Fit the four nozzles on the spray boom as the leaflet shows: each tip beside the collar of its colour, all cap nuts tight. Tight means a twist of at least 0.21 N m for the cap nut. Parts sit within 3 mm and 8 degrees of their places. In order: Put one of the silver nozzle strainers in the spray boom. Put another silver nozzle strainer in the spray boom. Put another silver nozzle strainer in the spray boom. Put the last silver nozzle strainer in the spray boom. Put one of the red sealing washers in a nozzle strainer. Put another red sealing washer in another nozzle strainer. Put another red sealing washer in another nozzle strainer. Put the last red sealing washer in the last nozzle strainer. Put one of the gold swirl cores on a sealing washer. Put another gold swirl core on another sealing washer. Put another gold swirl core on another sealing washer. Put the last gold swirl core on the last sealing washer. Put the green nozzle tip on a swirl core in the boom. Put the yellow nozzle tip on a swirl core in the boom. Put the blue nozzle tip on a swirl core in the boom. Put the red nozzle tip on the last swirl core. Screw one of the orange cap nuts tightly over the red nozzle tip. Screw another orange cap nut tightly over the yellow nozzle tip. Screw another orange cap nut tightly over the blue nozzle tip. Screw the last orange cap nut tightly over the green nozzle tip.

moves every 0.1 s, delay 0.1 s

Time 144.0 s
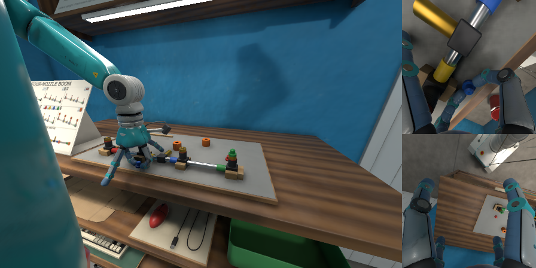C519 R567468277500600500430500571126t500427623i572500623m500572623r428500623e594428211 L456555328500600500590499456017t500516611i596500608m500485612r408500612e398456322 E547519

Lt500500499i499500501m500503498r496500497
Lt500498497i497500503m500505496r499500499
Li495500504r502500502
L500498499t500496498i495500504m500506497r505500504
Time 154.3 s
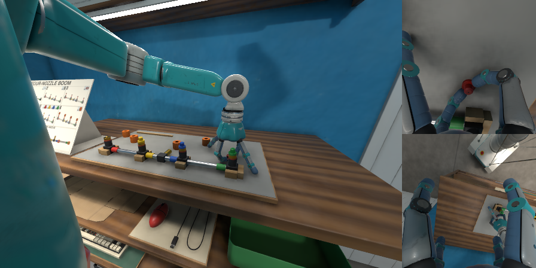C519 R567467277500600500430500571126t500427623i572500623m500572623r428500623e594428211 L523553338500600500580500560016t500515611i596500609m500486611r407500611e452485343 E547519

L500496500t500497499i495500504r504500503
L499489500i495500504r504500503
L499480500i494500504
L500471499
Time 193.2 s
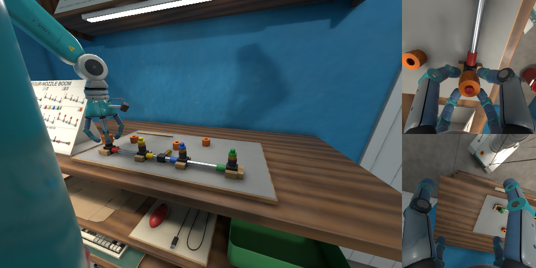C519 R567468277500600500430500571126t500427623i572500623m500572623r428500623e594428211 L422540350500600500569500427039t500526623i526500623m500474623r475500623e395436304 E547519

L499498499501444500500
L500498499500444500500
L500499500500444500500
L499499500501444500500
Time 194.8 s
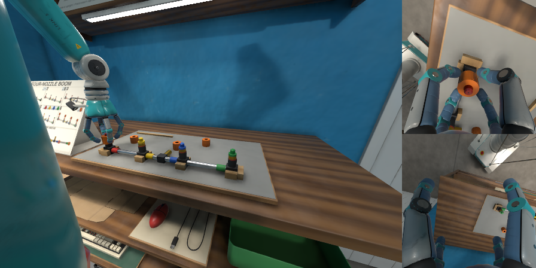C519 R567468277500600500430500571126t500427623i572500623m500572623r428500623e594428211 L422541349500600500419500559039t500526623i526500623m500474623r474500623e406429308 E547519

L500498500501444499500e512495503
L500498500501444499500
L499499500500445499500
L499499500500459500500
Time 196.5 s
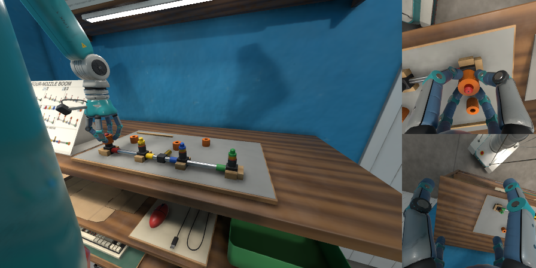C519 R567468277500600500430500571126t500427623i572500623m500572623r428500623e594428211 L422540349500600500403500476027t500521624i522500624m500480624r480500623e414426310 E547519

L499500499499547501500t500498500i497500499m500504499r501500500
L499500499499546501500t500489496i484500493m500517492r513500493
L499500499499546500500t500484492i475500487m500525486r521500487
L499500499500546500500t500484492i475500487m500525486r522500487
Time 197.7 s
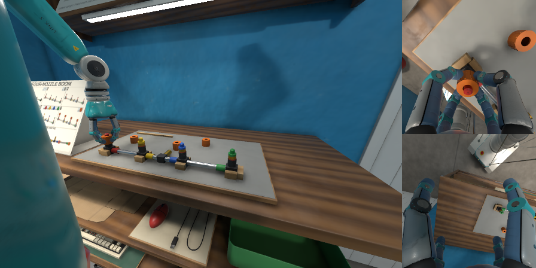C519 R567468277500600500430500571126t500427623i572500623m500572623r428500623e594428211 L422541349500600499525501597023t500518622i521500623m500482623r484500622e400432307 E547519

L497500502500547500500
L497500502500547500500
L498500502500546500500
L498500502500545500500
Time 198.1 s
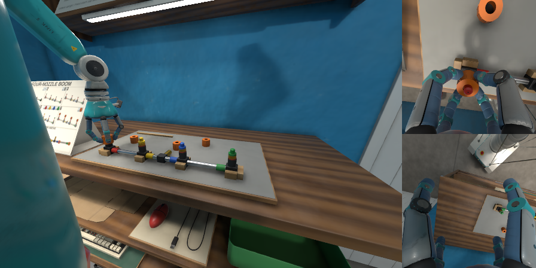C519 R567468277500600500430500571126t500427623i572500623m500572623r428500623e594428211 L422541349500600500582500558023t500519622i521500623m500482623r484500622e398434306 E547519

L498500502500540500500
L498500502500534500500
L499500502500531500500i468500480r526500483
L499499502500531500500
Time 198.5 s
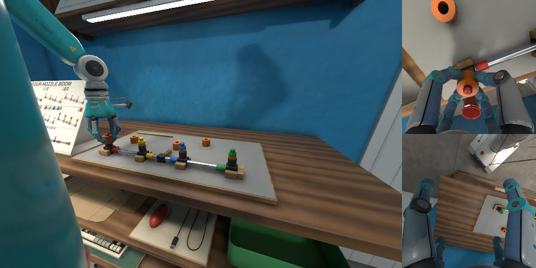C519 R567468277500600500430500571126t500427623i572500623m500572623r428500623e594428211 L422541349500600499600500505023t500519622i521500623m500482623r484500622e397435305 E547519

L499499502500531500500
L500500502501530500500
L500500502501530500500
L500499501500529500500
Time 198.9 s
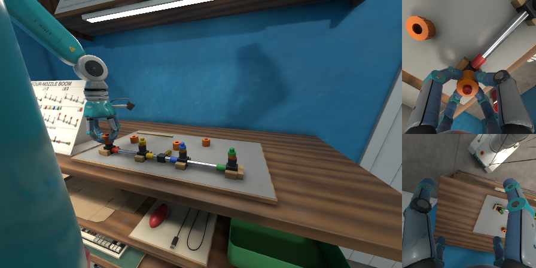C519 R567468277500600500430500571126t500427623i572500623m500572623r428500623e594428211 L421541349500600500592500460023t500519622i521500623m500482623r484500622e396435305 E547519

L500499501500523500500
L500499500500493500500
Li468499480r526499484
hold
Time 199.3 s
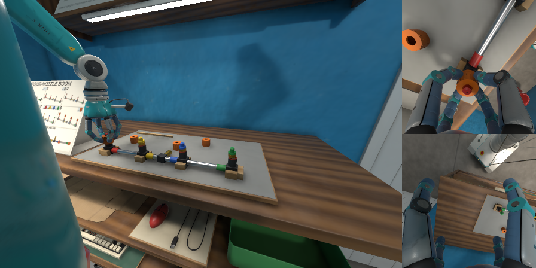C519 R567468277500600500430500571126t500427623i572500623m500572623r428500623e594428211 L421541349500600500587500451023t500519622i521500623m500482623r484500621e396435305 E547519

hold
hold
hold
hold
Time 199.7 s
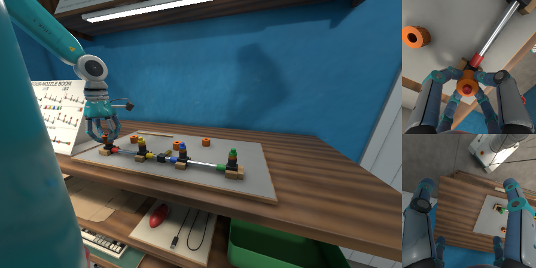C519 R567468277500600500430500571126t500427623i572500623m500572623r428500623e594428211 L421541349500600500587500451023t500519622i521500623m500482623r484500622e396435305 E547519

Li468499480r525499485
L499500500500506500500
L499500500500518500500
L499500499500520500500
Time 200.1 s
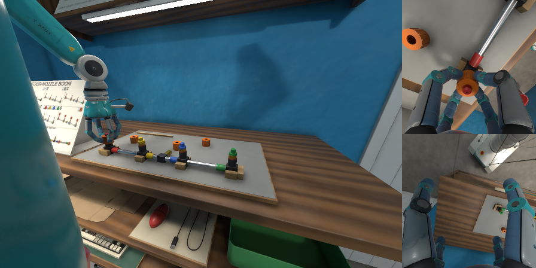C519 R567468277500600500430500571126t500427623i572500623m500572623r428500623e594428211 L421541349500600500584500445023t500519622i522500623m500482623r484500622e396435305 E547519

L499500499500512500500
hold
hold
hold
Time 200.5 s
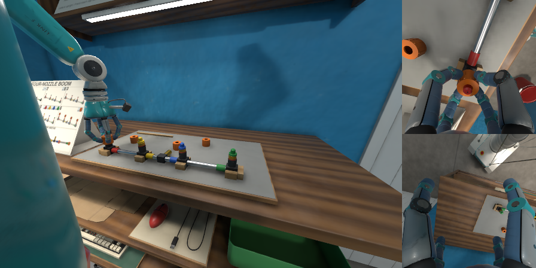C519 R567468277500600500430500571126t500427623i572500623m500572623r428500623e594428211 L421541349500600500575500434023t500519622i522500623m500482623r484500622e395435304 E547519

hold
hold
hold
Lt500484492i474499486m500525486r519499490
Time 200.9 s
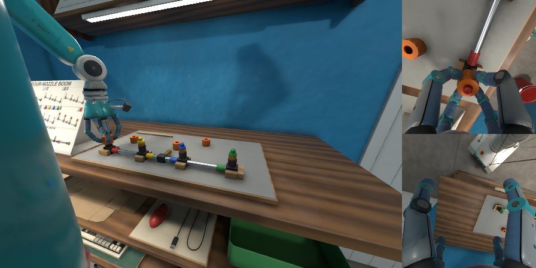C519 R567468277500600500430500571126t500427623i572500623m500572623r428500623e594428211 L421541349500600500575500434023t500519622i522500623m500482623r484500622e395435304 E547519

Lt500494497i490500496m500509496r507500497
Lt500501500i501500500m500499500r499500500
Lt500502500i502500500m500498500r498500500
Lt500503500i503500500m500497500r497500500
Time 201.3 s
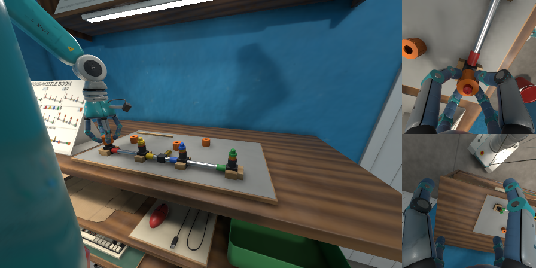C519 R567468277500600500430500571126t500427623i572500623m500572623r428500623e594428211 L421541349500600500575500434026t500521622i524500623m500481623r482500622e395435304 E547519

Lt500504500i503500500m500496500r496500500
Lt500506501i504500500m500492500r492500501
Lt500504501i502500500
Lm500496500
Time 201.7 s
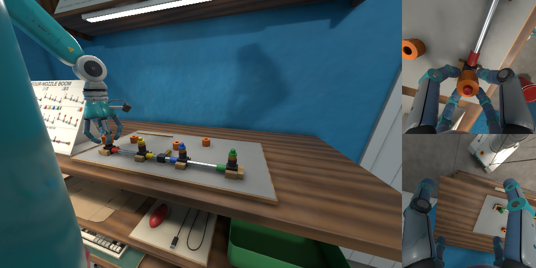C519 R567468277500600500430500571126t500427623i572500623m500572623r428500623e594428211 L421541349500600500574500433037t500526623i527500623m500476623r477500623e395436304 E547519

hold
L500497500
L500491500r499500500
L500483500
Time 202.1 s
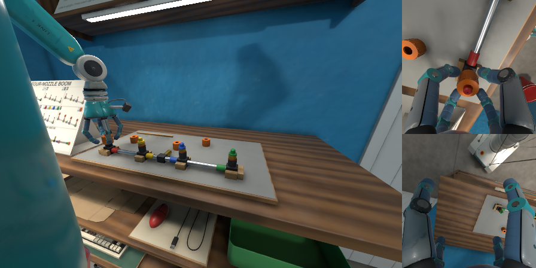C519 R567468277500600500430500571126t500427623i572500623m500572623r428500623e594428211 L421541349500600500574500433041t500527623i527500623m500473623r474500623e395436304 E547519

L500474500
L501471502500498500500
L506480514500491500500
L511492527500481500500
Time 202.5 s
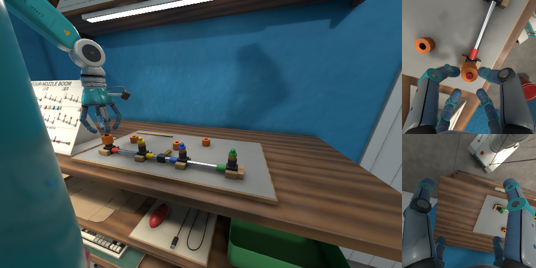C519 R567468277500600500430500571126t500427623i572500623m500572623r428500623e594428211 L422530350500600500576500435041t500527623i527500623m500473623r473500623e395432300 E547519

L514501534500472500500
L515504534500466500500
L514507532501463500500
L512510530501463500500
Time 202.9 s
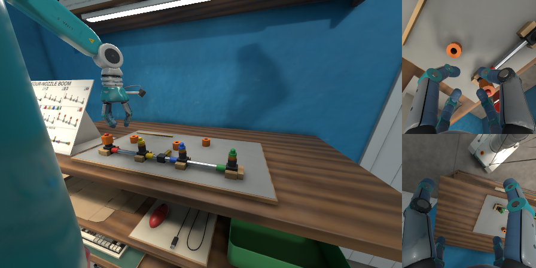C519 R567468277500600500430500571126t500427623i572500623m500572623r428500623e594428211 L428531364500600499596500473041t500527623i527500623m500473623r473500623e396439309 E547519

L510516523501468500500
L506519514501476500500
L503512506501487500500
hold
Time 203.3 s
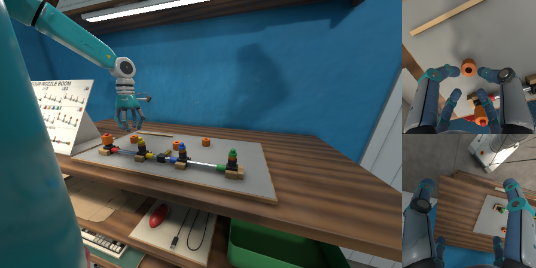C519 R567468277500600500430500571126t500427623i572500623m500572623r428500623e594428210 L431538373500600499599500515041t500527623i527500623m500473623r473500623e398450318 E547519

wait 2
L499499500
hold
L500503500
L500511500
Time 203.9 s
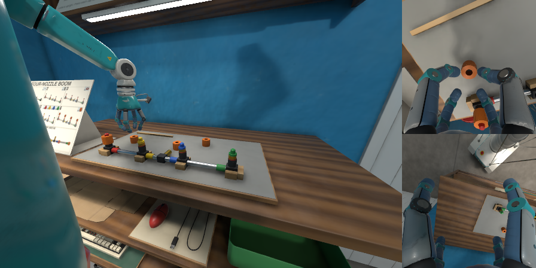C519 R567468277500600500430500571126t500427623i572500623m500572623r428500623e594428211 L431539373500600500599500516041t500527623i527500623m500473623r473500623e398451318 E547519

L499517500
L499518499
L499515499
L500511499
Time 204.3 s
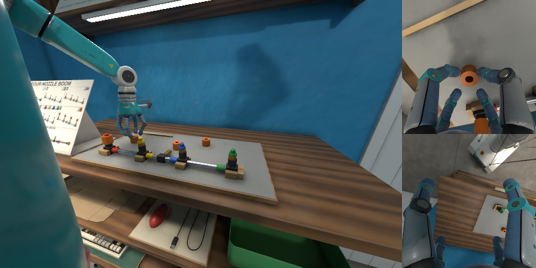C519 R567468277500600500430500571126t500427623i572500623m500572623r428500623e594428211 L431545373500600500599500516041t500527623i527500623m500473623r473500623e398454320 E547519

L500506500
hold
hold
hold
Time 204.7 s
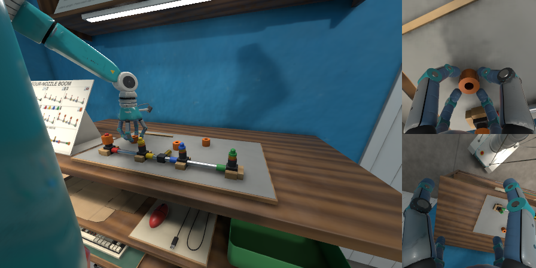C519 R567468277500600500430500571126t500427623i572500623m500572623r428500623e594428211 L431549373500600500599500516041t500527623i527500623m500473623r473500623e398456321 E547519

Lt500494500i495500500m500506500r505500500
hold
Li495500500r505500500
Lt500494500i495500500m500506500r505500500
Lt500495500i495500500m500506500r505500500
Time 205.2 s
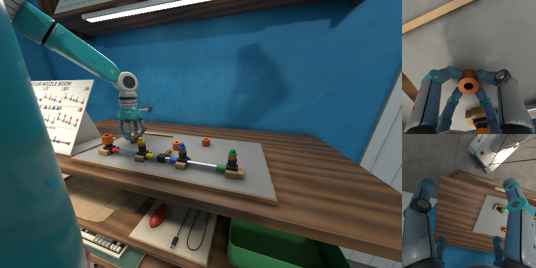C519 R567468277500600500430500571126t500427623i572500623m500572623r428500623e594428211 L431549373500600500599500516030t500521623i523500623m500478623r478500623e398456321 E547519

Lt500498500i495500500m500501500r505500500
Lt500498499i498500499m500503499r502500499
Lt500489495i486500494m500515493r513500494
Lt500481490i475500486m500527485r524500486
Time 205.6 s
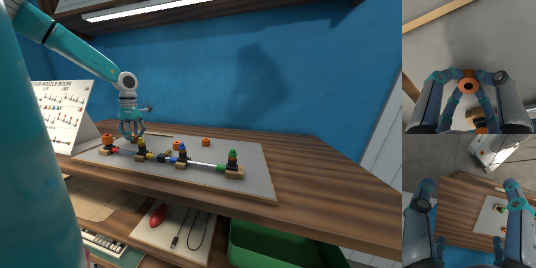C519 R567468277500600500430500571126t500427623i572500623m500572623r428500623e594428211 L431549373500600500599500516028t500520624i521500624m500479624r480500624e398456321 E547519

Lt500476486i469500480m500533478r531500480
L500495499500498499500
L500488499500495499500r529500481
L502480496501492500500
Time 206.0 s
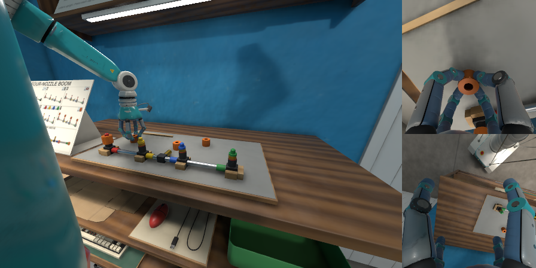C519 R567468277500600500430500571126t500427623i572500623m500572623r428500623e594428211 L431548373500600500598500518024t500518623i519500623m500481623r482500622e398456321 E547519

L504473493501489500500m500531480
L509470487500487500500
L514471479500487500500
L518475472500488499500
